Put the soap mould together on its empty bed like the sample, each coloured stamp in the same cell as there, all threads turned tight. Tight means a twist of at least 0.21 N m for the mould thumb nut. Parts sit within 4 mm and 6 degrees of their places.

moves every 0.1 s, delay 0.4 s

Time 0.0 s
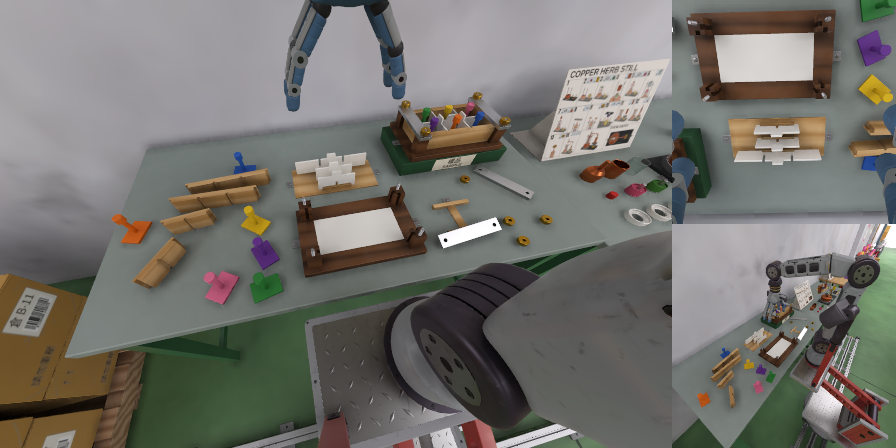C557 R501545331500600499402500480126t518426647i518574647m482574647r482426647e545468248

hold
B500499503
B500498510
B500496519
B500494530
B500491539
B499489548
B499487555
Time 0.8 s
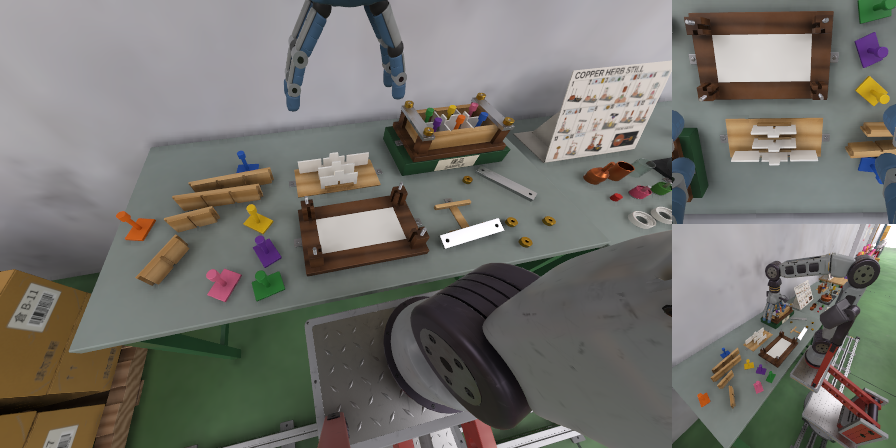C557 R499545330500600499402500478126t518426647i518574647m482574647r482426647e544468248

B499486562
B497485568
B496483574
B495482577
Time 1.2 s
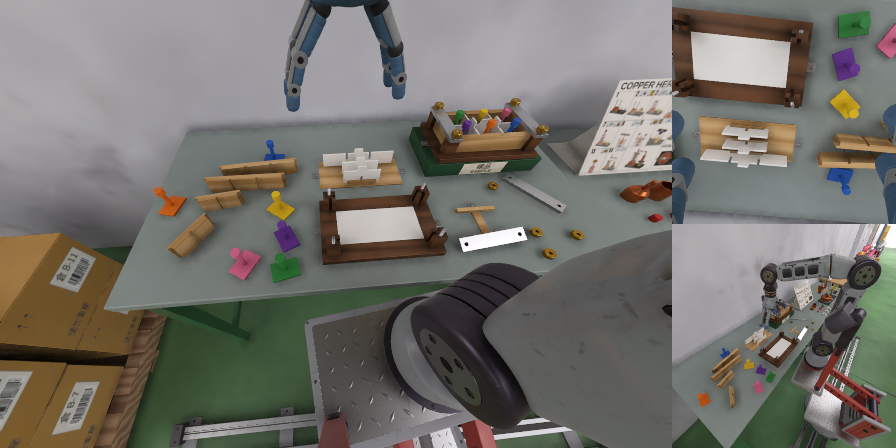C557 R501540331500600499403500477126t518426647i518574647m482574647r482426647e548464250

B494482579
B493483580
B491483580
B491484579
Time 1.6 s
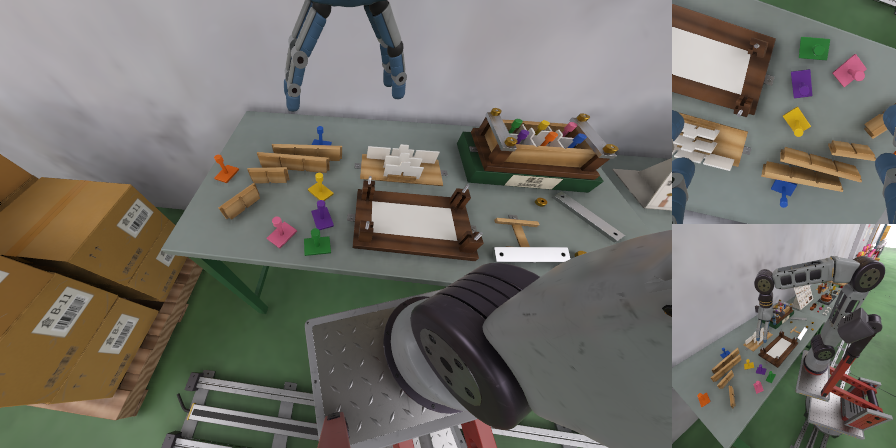C556 R495542330501600499404500474126t518426647i518574647m482574647r482426647e544465250

B491485576
B490487573
B490488568
B491490561
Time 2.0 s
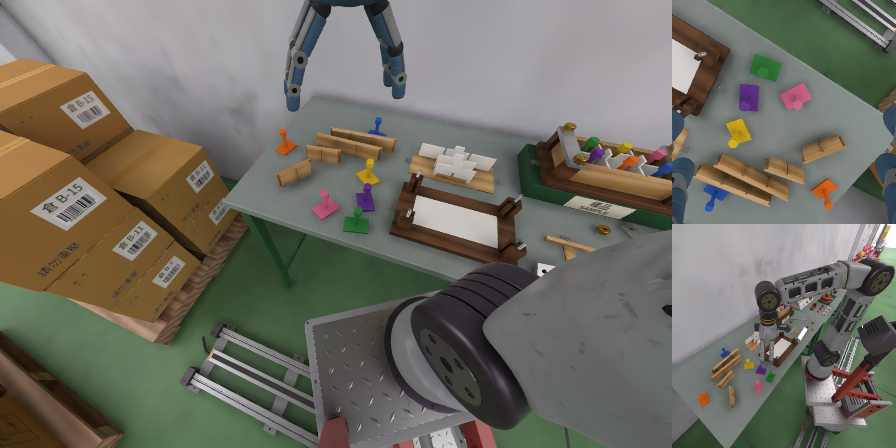C556 R495540332501600499404500473126t518426647i518574647m482574647r482426647e544463253

B491492554
B492493547
B494494538
B496496528
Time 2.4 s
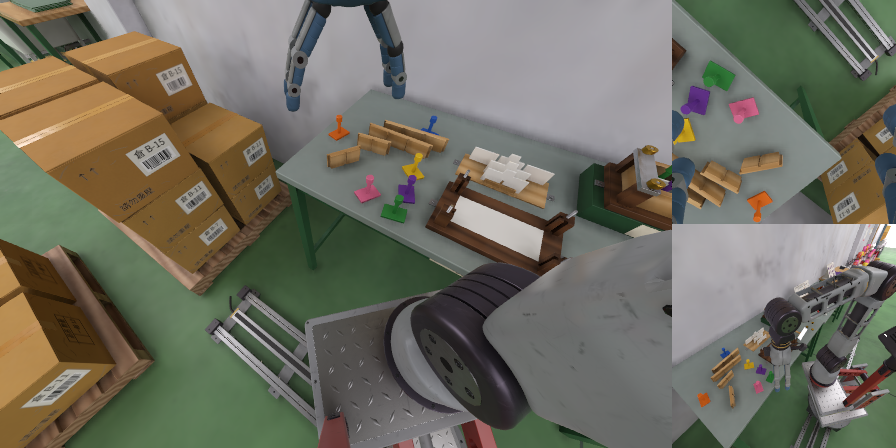C557 R500541329501600499403500476126t518426647i518574647m482574647r482426647e548464249

B497498519
B498500509
hold
hold
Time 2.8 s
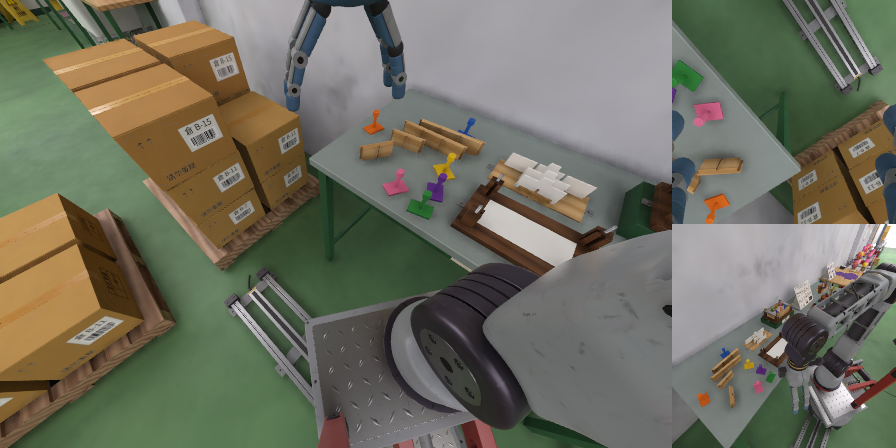C556 R502541333501600499402500478126t518426647i518574647m482574647r482426647e548464251

hold
hold
R501497502500501500500t500502500i500498500m500498500r500502500
R502495504500503500500t500506500i500494500m500494500r500506500
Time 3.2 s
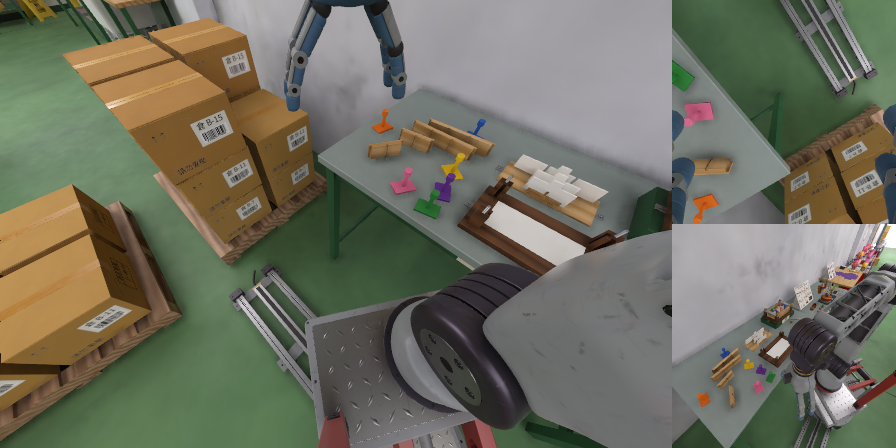C557 R503542333500600499402500479126t518426647i518574647m482574647r482426647e548466251

R505496510500506500500t500509500i500491500m500491500r500509500
R509498517500510500500t500510500i500490500m500490500r500510500
R513502526500515500500t500510500i500490500m500490500r500510500
R516506531500518500500t500507500i500489500m500489500r500511500
R518511535500521500500t500506500i500489500m500489500r500511500
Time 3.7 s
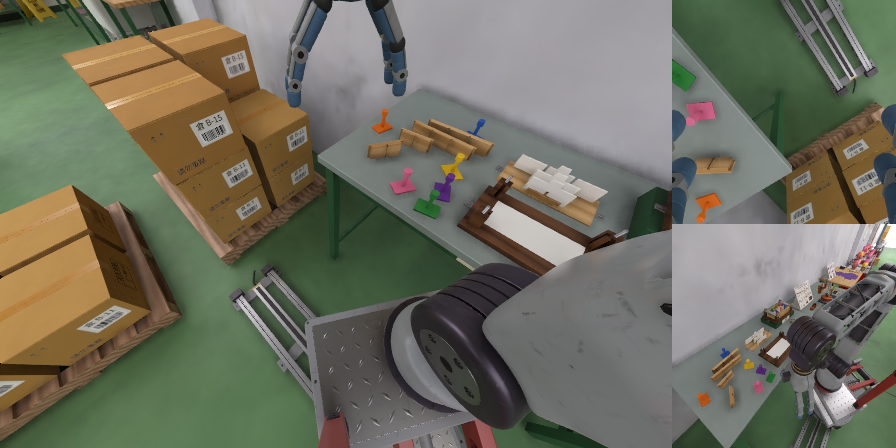C557 R504541335500600499402500482124t518430647i518570647m482570647r482430647e547466252

R519514537500522500500t500505500i500489500m500489500r500511500
R520516538500523500500t500506500i500489500m500489500r500511500
R520518538501523499500t500507500i500489500m500489500r500511500
R519520537501522499500t500508500i500489500m500489500r500511500
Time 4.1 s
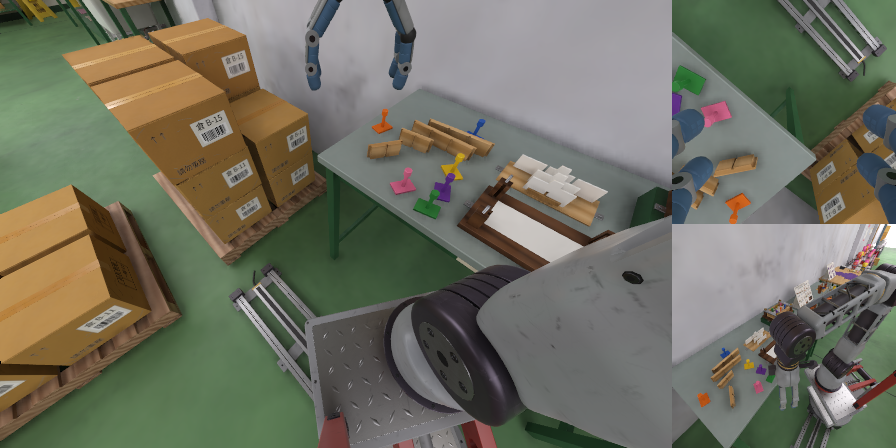C557 R509542345500600499400500502102t518441647i518559647m482559647r482441647e544465258

R518522536500521500500t500508500i500489500m500489500r500511500
R518523535500521500500t500509500i500488500m500488500r500512500
R518525534501520500500t500509500i500488500m500488500r500512500
R517526533501520500500t500508500i500495500m500495500r500505500
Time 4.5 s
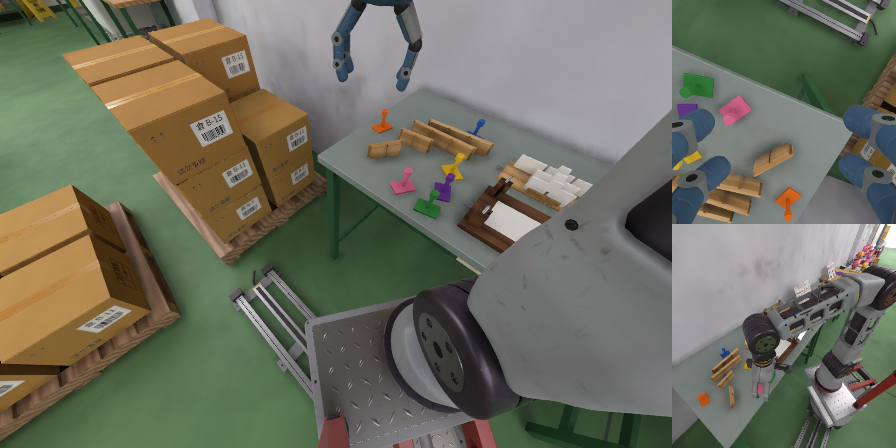C557 R517548361500600499407500535082t518448647i518546647m482546647r482454647e540466272

R517527533501519499500t500509500i500495500m500495500r500505500
R516529532501518499500t500510500
R515530530500518500500t500501499i500497499m500497499r500503499
R515533528500517500500t500510497i500484495m500484495r500516495
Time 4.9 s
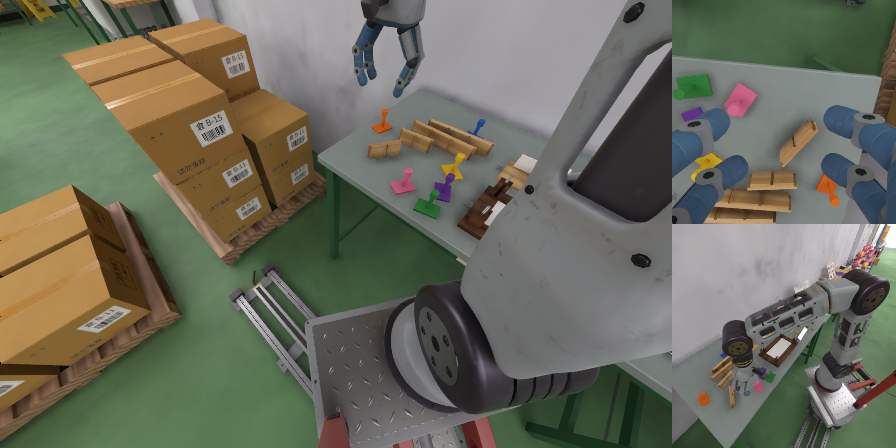C557 R525559376499600499422500563058t518459647i518532647m482532647r482468647e539469287

R514534527501516500500t500502500i500499500m500499500r500501500
R513536525501515500500t500504501
R512538523501514500500t500501501i500507502m500507502r500493502
R510540519500512500500
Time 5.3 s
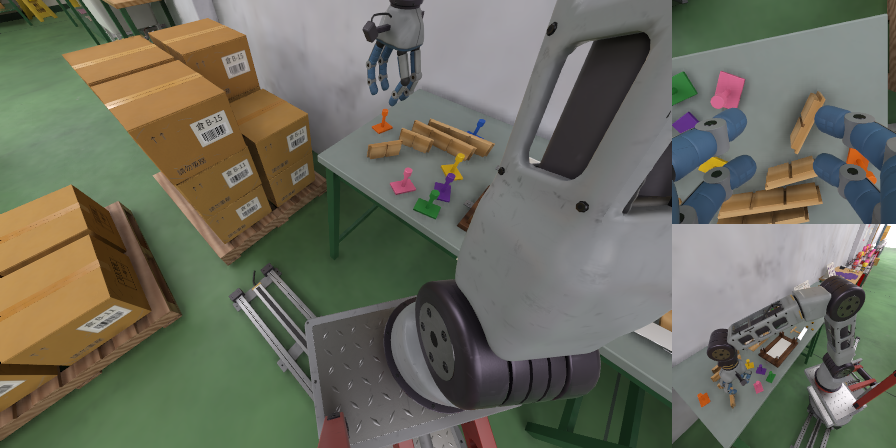C557 R533573392500600499446501584044t518468647i518527647m482527647r482473647e540476306

R509540517500510500500t500501500
R507541514501508500500
R505540510501506500500
R503534506
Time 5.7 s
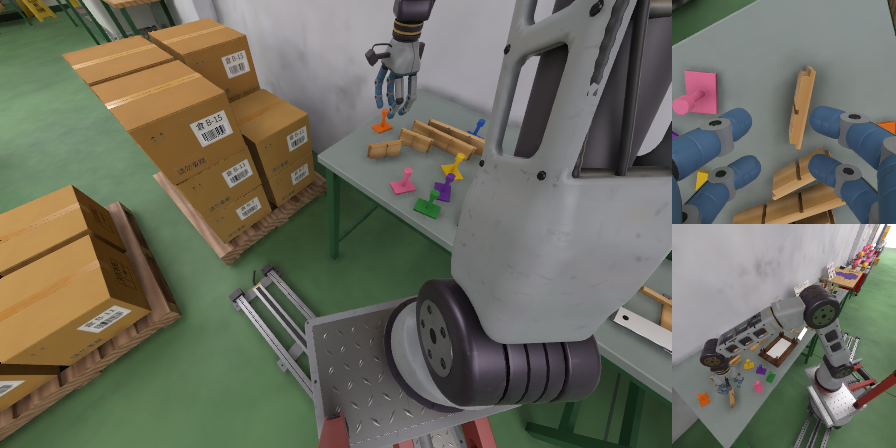C557 R538587401499600499464501593038t518472647i518526647m482526647r482474647e541482317

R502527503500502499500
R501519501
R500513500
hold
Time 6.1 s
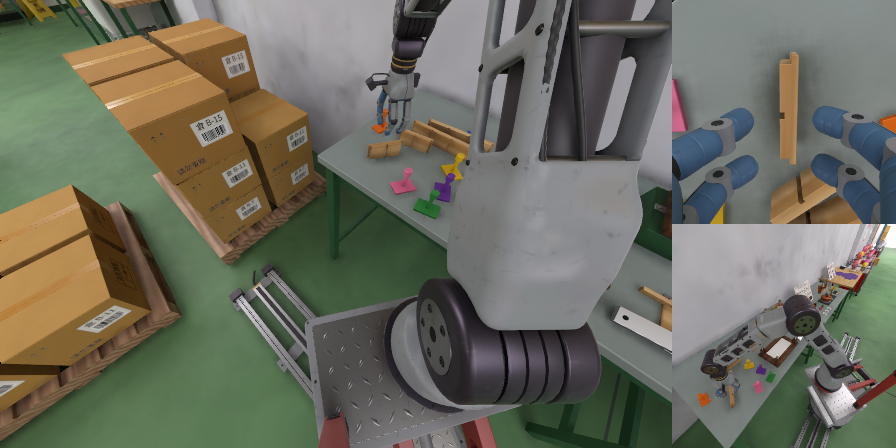C557 R541605407499600499476500597038t518473647i518527647m482527647r482473647e543490328

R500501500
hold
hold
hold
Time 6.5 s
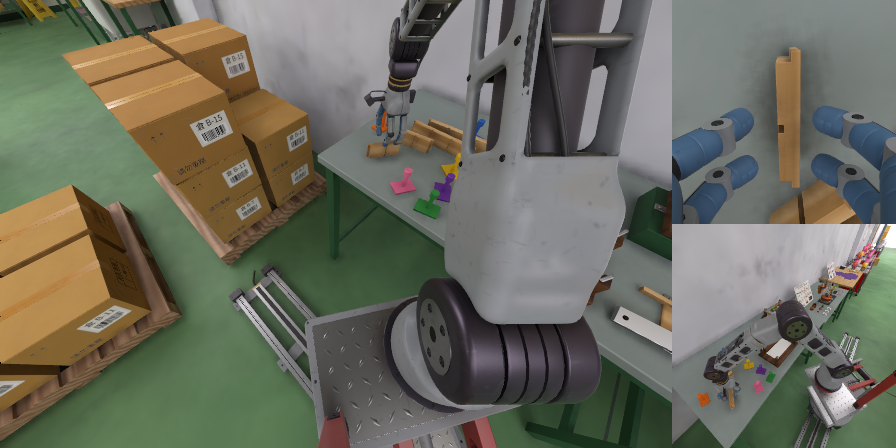C557 R542614408500600499478501597038t518473647i518527647m482527647r482473647e543494332

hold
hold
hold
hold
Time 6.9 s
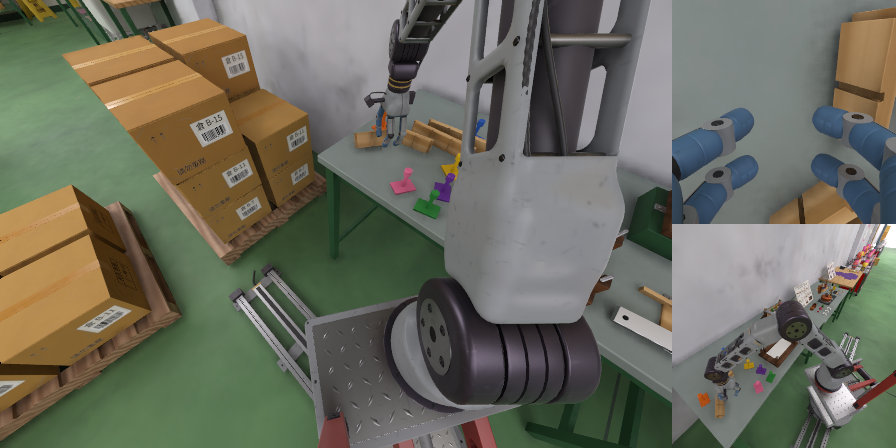C557 R541614408500600499478501597038t518473647i518527647m482527647r482473647e543494333

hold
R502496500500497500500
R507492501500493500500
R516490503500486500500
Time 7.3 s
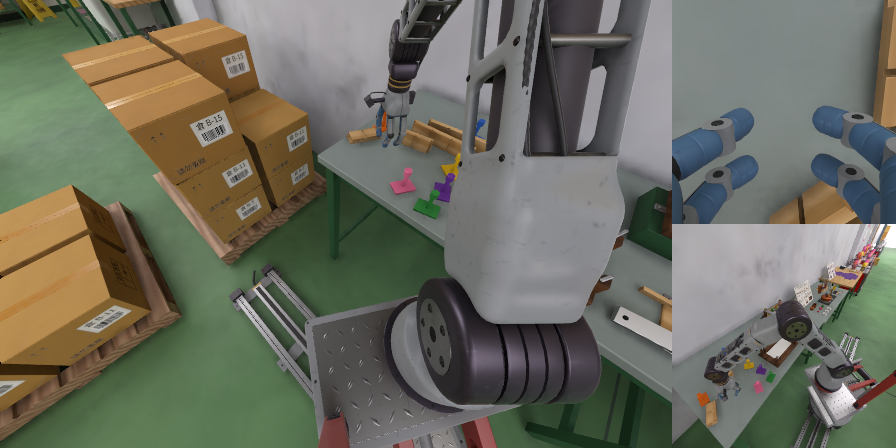C557 R541614408500600499478501597038t518473647i518527647m482527647r482473647e543494333

R526490504500478500500
R537491506500468500500
R545493508500461500500
R551495509500456500500
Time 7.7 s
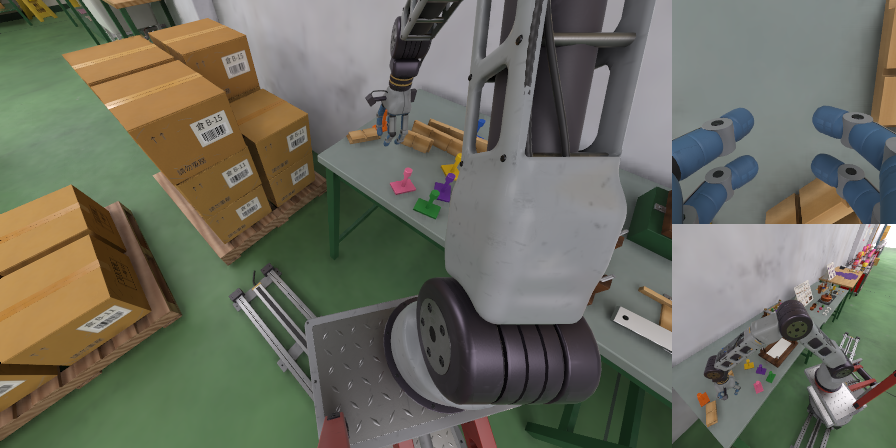C557 R544612408500600499470501595038t518473647i518527647m482527647r482473647e544494332

R554496509500452500500
R555499509500451499500
R555500509501451499500
R555501509501451500500
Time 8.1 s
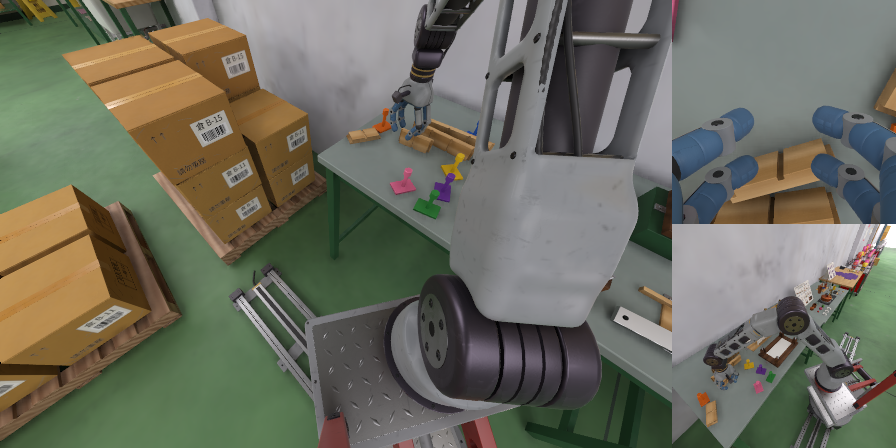C557 R558609411500600499434500575038t518473647i518527647m482527647r482473647e551494332

R554503509500451500500
R552506509500453499500
R548507508500457499500
R540508507500464499500
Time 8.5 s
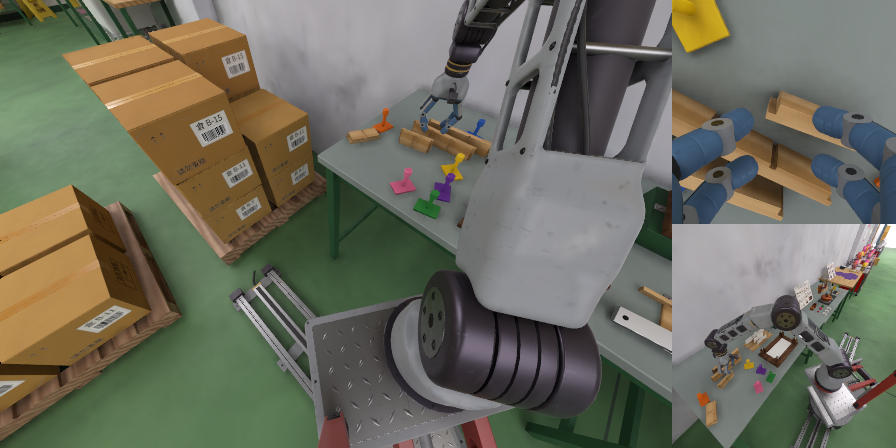C557 R581608415499600500401499512038t518473647i518527647m482527647r482473647e562499334

R531509505501472499500
R519510503501482500500
R510509502500491500500
R504505501500496499500
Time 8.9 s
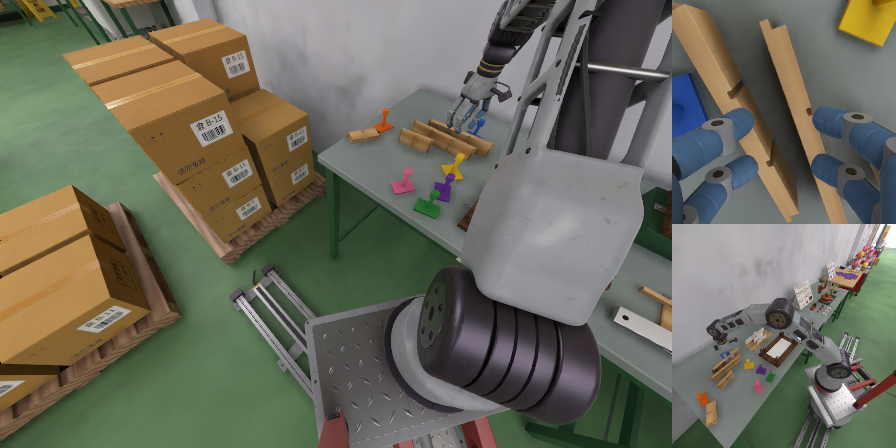C557 R604610419499600499416499446038t518473647i518527647m482527647r482473647e574508339

R501502500
R499500500500500500500
hold
hold
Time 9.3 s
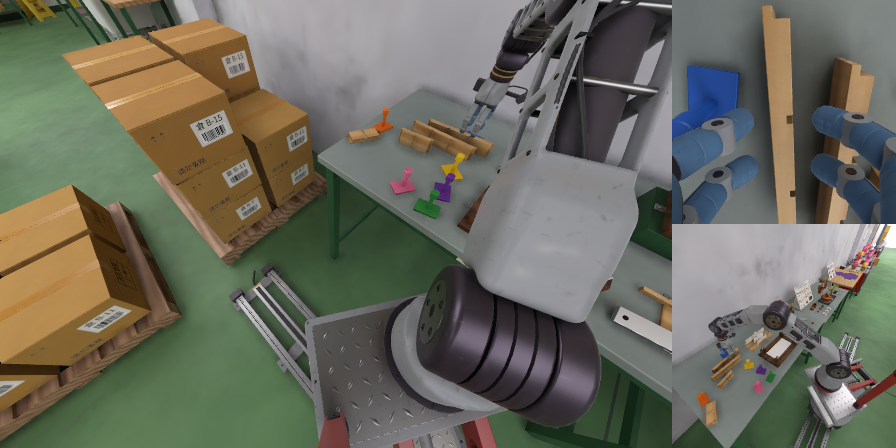C557 R614614420499600499436499423038t518473647i518527647m482527647r482473647e580514341

R500508500t500502500i500498500m500498500r500502500
R499516500t500505500i500495500m500495500r500505500
R499520500t500505500
R499517500t500505500i500495500m500495500r500505500
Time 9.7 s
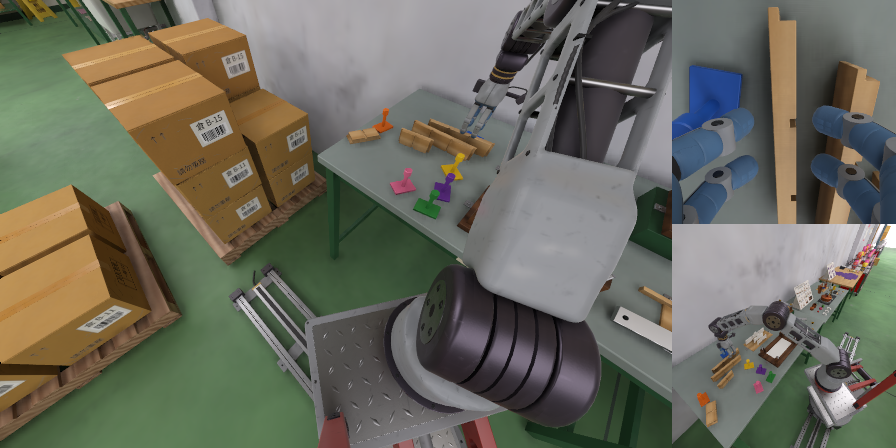C557 R614615420499600500436499423038t518473647i518527647m482527647r482473647e579514341

R500511500t500505500i500495500m500495500r500505500
Rt500505500i500495500m500495500r500505500
Rt500505500i500495500m500495500r500505500
Rt500505500i500495500m500495500r500505500
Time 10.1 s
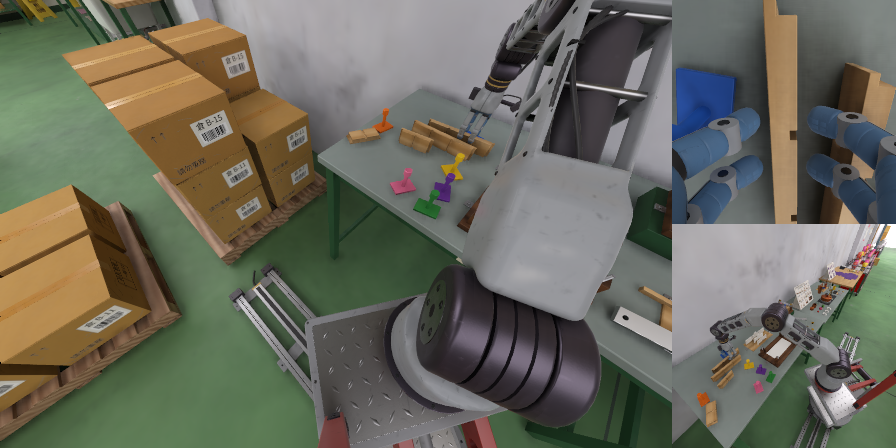C557 R613622420499600499436499423028t518478647i518522647m482522647r482478647e580517343

Rt500505500i500495500m500495500r500505500
Rt500501500i500495500m500495500r500505500
Rt500503499i500496499m500497499r500503499
Rt500507497i500490496m500490496r500509496
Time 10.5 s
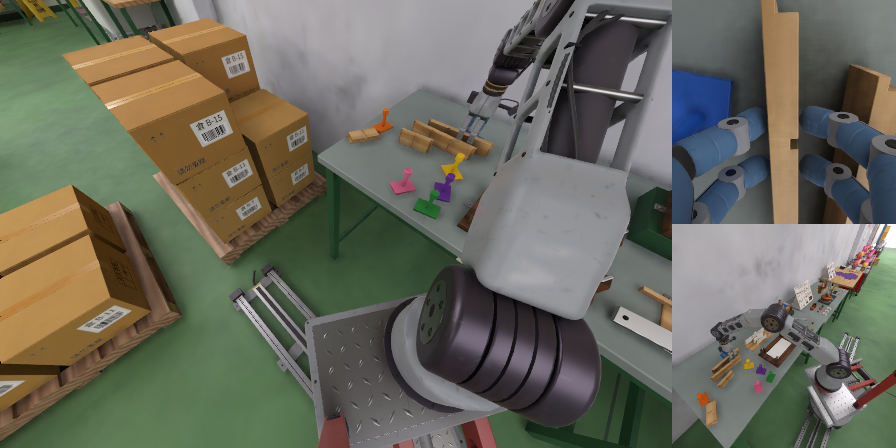C557 R613623420499600500436499423018t518483647i518517647m482517647r482483647e580517343

R500499500t500512495i500485493m500485493r500515493
R500494499500501500500t500513495i500484493m500483493r500517493
R500485497500503500500t500512495m500484493
R500475490500509500500
R500467481500517500500
R500461469500528500500
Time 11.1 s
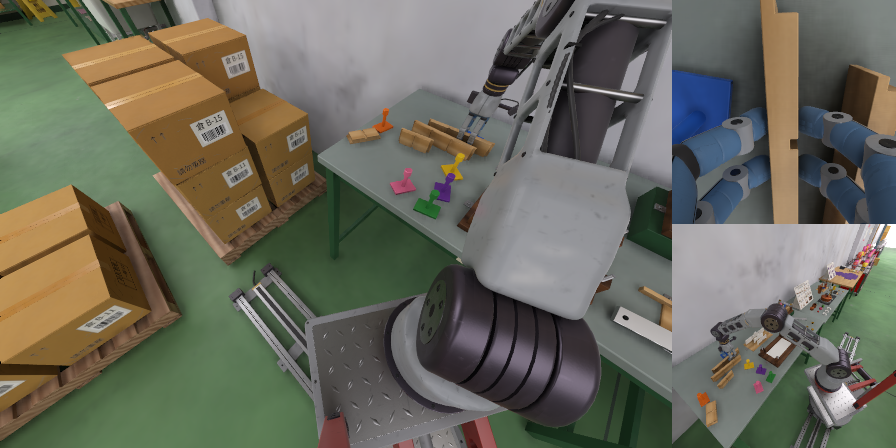C557 R613622420499600499436499423013t518485647i518514646m482515646r482485646e580517343

R499461459500537501500
R499463452500543501500
R499467449500547500500
R499470446499549500500
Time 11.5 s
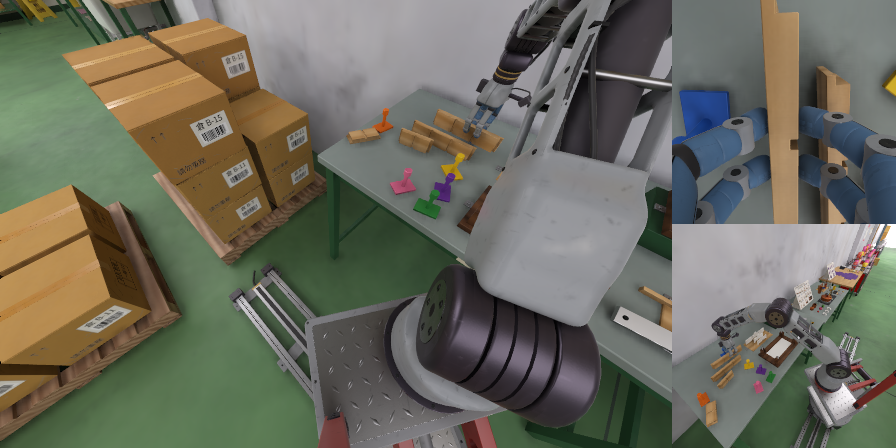C557 R613609412500600500418500442013t518486647i518514646m482514646r482486646e578505334

R499473445499551500500
R499477445500551500500
R499480444500551501500
R499484444499551501500
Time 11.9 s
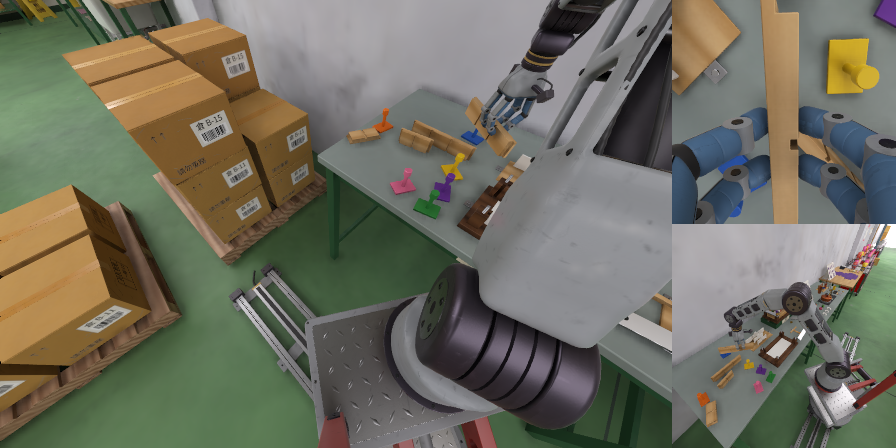C557 R613595393500600500400500498013t518486647i518514646m482514646r482486646e575491321

R499487445499551500500
R499491445499551500500
R499494444499551501500
R500500445500551500500
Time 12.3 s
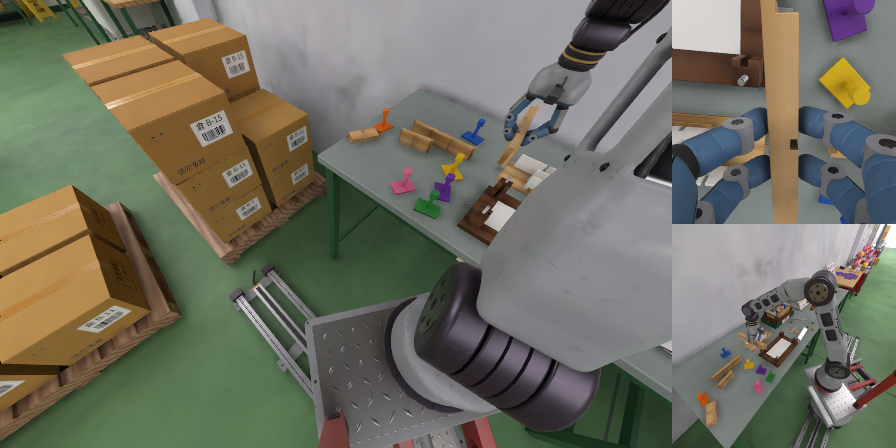C557 R612586369500600501427499568013t518486647i518514646m482514646r482486646e569477301

R500506446500551500500
R499517448499548500500
R499527453499543500500
R499535466499532500500
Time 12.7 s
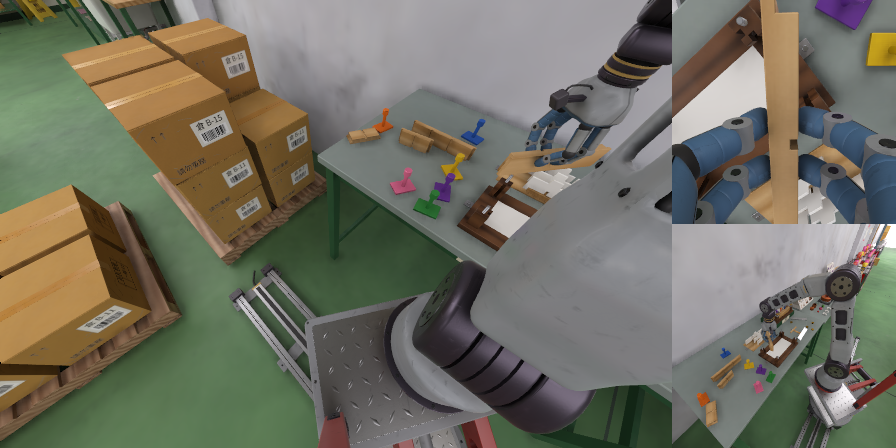C557 R612583342500600500505500600013t518486647i518514646m482514646r482486646e561469280

R499537479499520500500
R500530490499510500500
R500519496
R500509500
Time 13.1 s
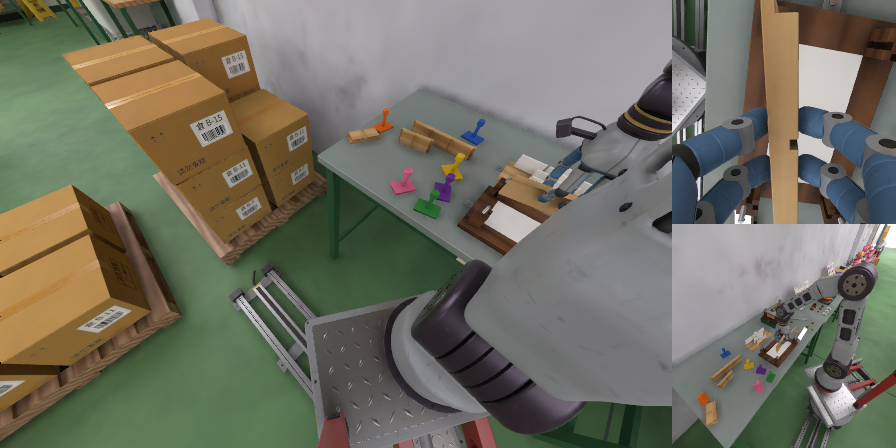C557 R612594322500600500563500578013t518486647i518514646m482514646r482486646e560468274

hold
hold
hold
R500501500
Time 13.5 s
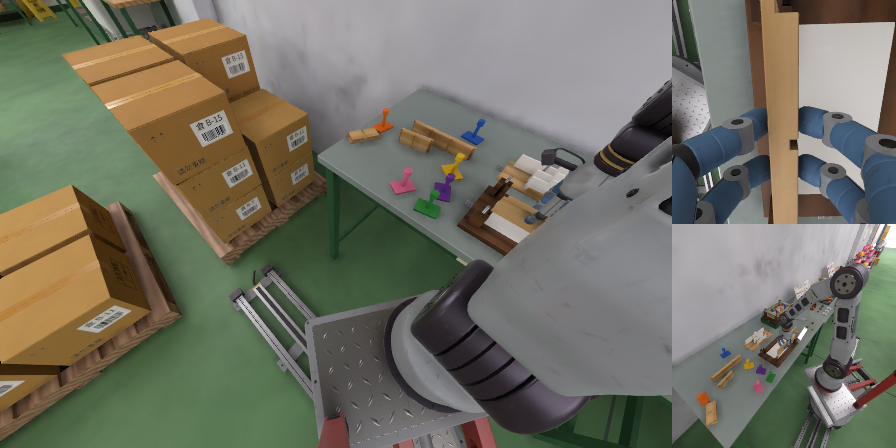C557 R611603319499600499569501572013t518486647i518514646m482514646r482486646e564469278

R500502500499500500500
R500502500
R500502500499500499500
R500503500
R500504500499500500500
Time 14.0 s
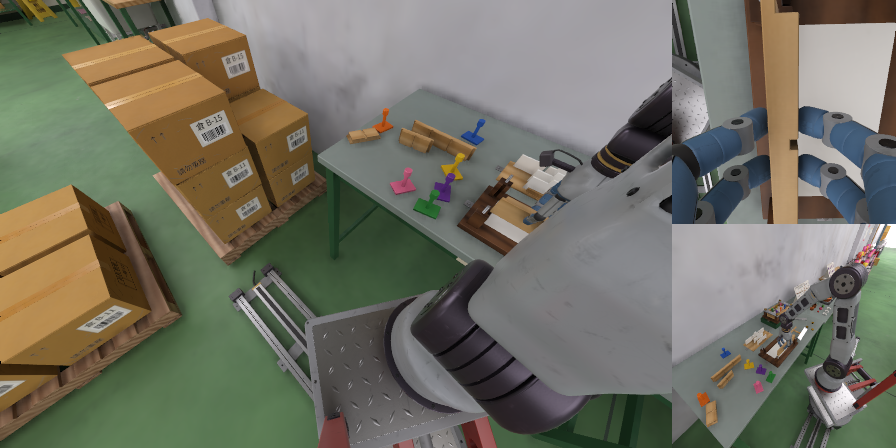C557 R611604319500600499569501572013t518486647i518514646m482514646r482486646e565469278

R500505500
R500507500
R500513500
R500519500
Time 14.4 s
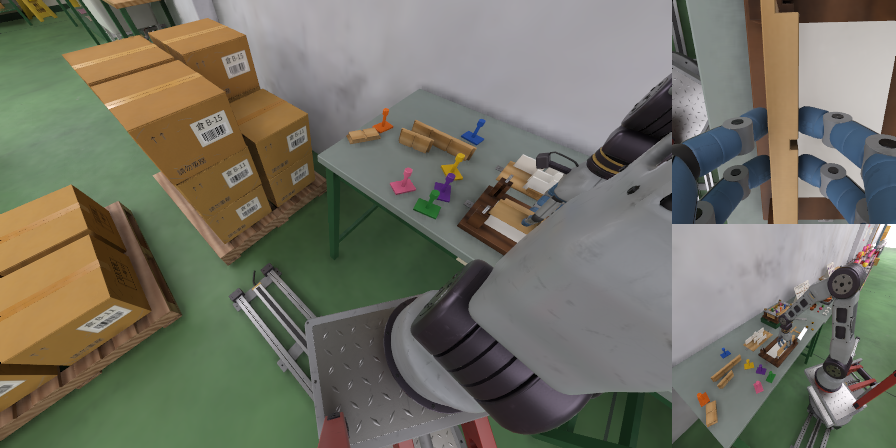C557 R611605319500600498569502572013t518486647i518514646m482514646r482486646e566470279

R500521500
R500519500
R500514500
R500510500
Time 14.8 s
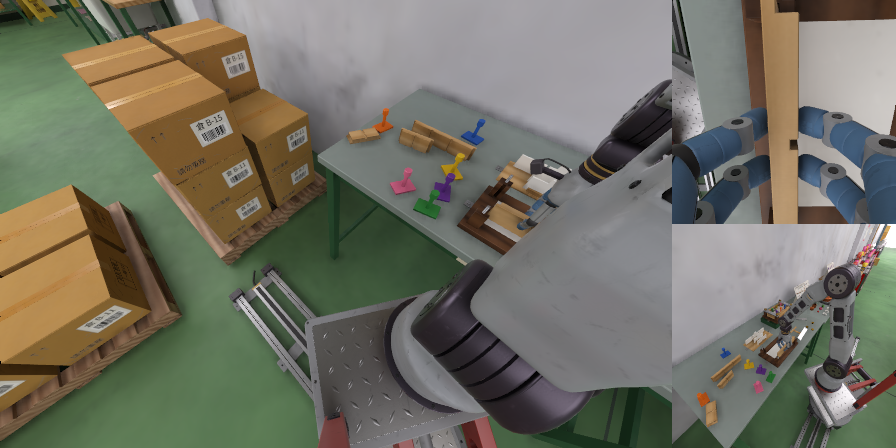C557 R611611319500600497569502572013t518486647i518514646m482514646r482486646e570472283

hold
hold
hold
R500501500t500509496i500488495m500488495r500512495
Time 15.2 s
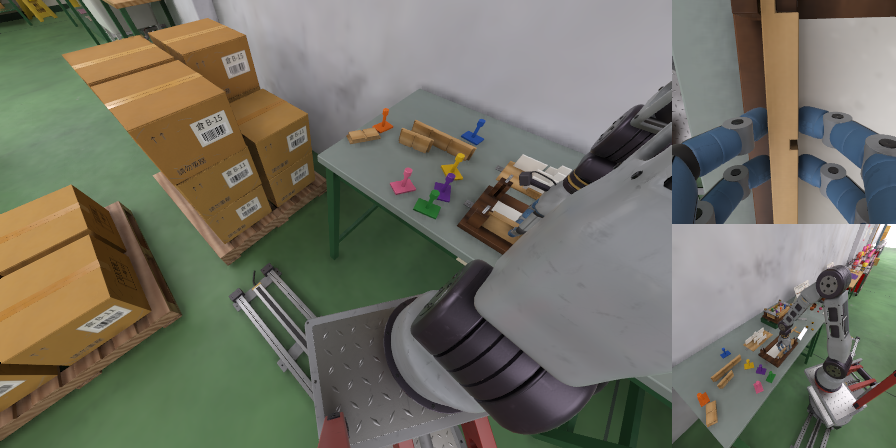C557 R611617319500600497569502572013t518486647i518514646m482514646r482486646e574474287

Rt500503499i500496499m500496499r500504499
R500501500t500499500i500501500m500501500r500499500
hold
Rt500499500i500501500m500501500
Rt500499500i500501500m500501500r500499500
R500499500t500497500i500503500m500503500r500497500
R500497500t500493500i500507500m500507500r500493500
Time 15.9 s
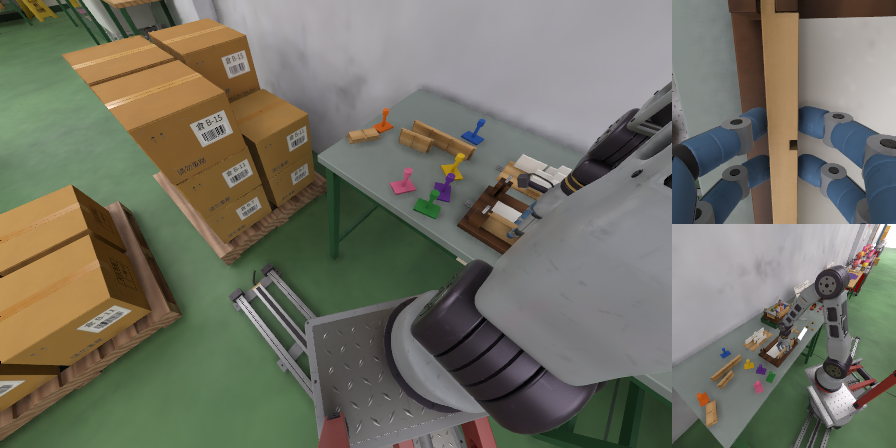C557 R611618319500600497569502572015t518484647i518516647m482516647r482484647e575474288

R499493501t500491500i500509500m500509500r500491500
R497488504500499500500t500489500i500511500m500511500r500489500
R491480512500497500500t500489500i500512500m500512500r500489500
R484476522500494500500t500489500i500512500m500512500r500488500
R475477532500491500500t500489500i500512500m500512500r500488500
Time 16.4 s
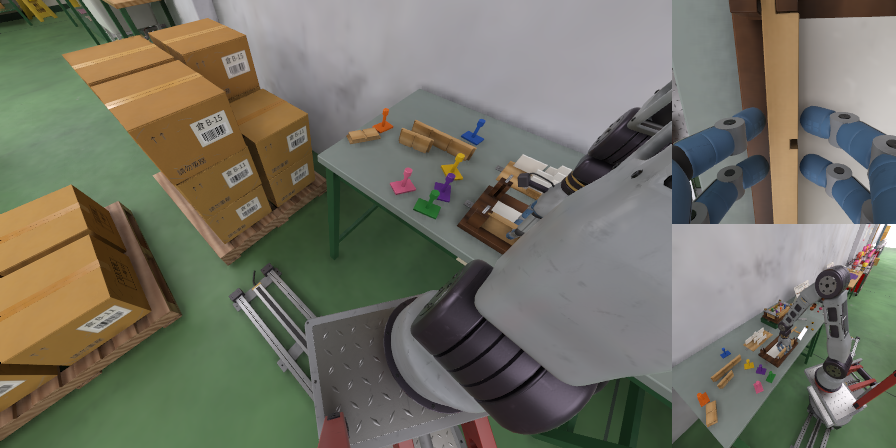C557 R611617319500600497569502572025t518479647i518520647m482520647r482480647e574474287

R469481541500489500500m500509500
R466486545501488501500
R466490546501488501500
R465494547501488501500
